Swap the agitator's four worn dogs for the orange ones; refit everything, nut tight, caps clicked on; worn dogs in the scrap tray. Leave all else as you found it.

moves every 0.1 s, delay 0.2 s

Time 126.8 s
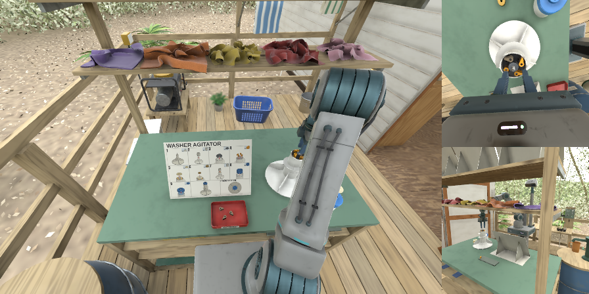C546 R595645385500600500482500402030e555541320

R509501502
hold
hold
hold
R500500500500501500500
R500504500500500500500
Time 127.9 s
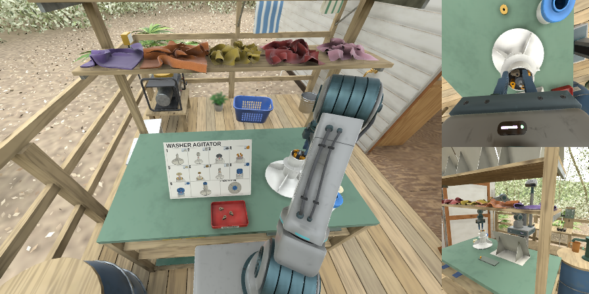C546 R601651387500600500481500402030e560546324

hold
hold
R500500500500499500470
hold
R500500500500500500500
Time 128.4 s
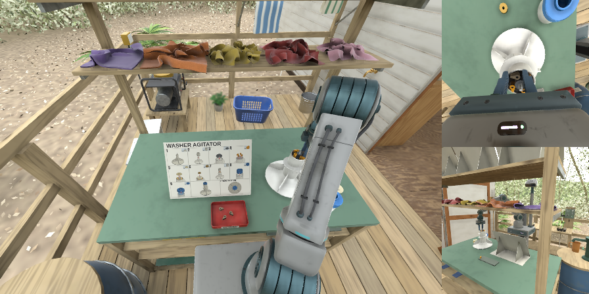C546 R601654387500600500481500402021e561547325

hold
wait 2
R500490500
R500480500
R500474500
R499476499
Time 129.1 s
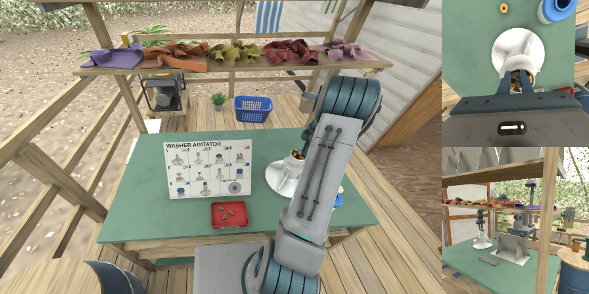C546 R601651387500600500481500402021e561547324

R492481496499497500500
R483487490498494499500
R469493482497491499500
R458498476496488499500
R453505473496485499500
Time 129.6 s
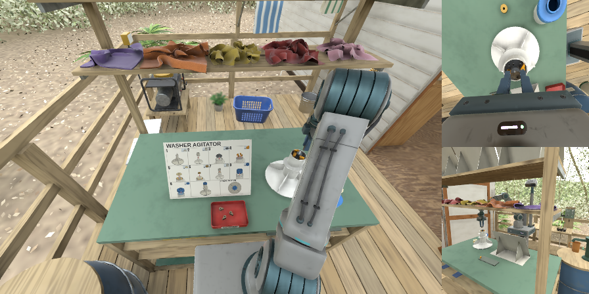C546 R596641384501600499487499401021e557541319

R453510473495484499500
R455518474495485500500e481492493
R457525475494485501500
R458530475494485501500
R459531475495485501500
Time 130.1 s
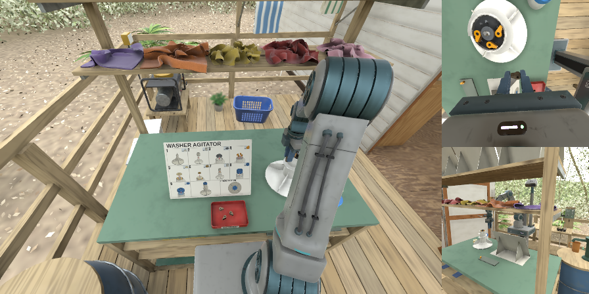C546 R572647371503600491513491401021e547534311

R459530476495485501500
R459530476495485501500
R459530476495485501500
R459530476495485501500
R459530476495486501500
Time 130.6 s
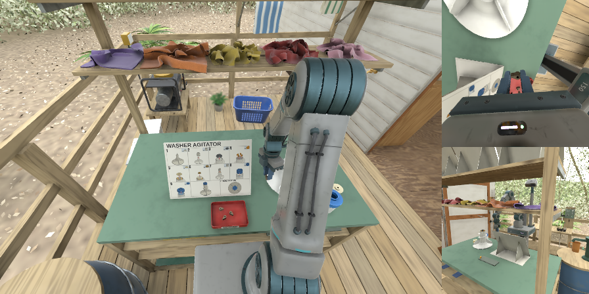C546 R550663358505598483540482410021e540535314

R459531476495486502500
R461532477495485502500
R464534479494485502500
R468536481495487502500
R473537485496489502500e477527525
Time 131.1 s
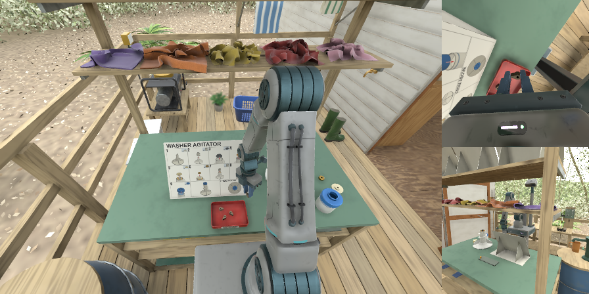C546 R529680346509597475563475426021e531541324

R482534489497492502500
R490530494498496501500
R496527498
R499523499
R500514500
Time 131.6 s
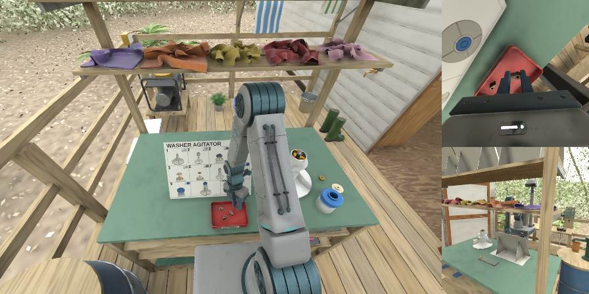C546 R519699340510595470574473438021e521557339

hold
hold
R500500500500499500500
hold
R500500500500500500511
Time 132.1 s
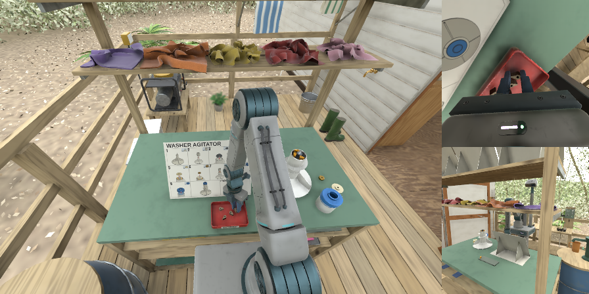C546 R519702340510595471574473438021e520560341

hold
hold
hold
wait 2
R500498500
R501488500
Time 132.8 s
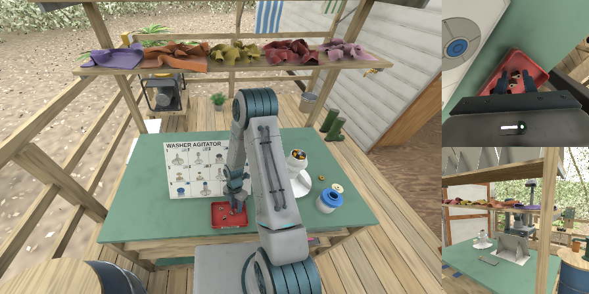C546 R519703340510595471574473438032e520560341

R502477501
R506471503501500500500
R512471506502501501500
R524470512504502501500
R535469517505503501500
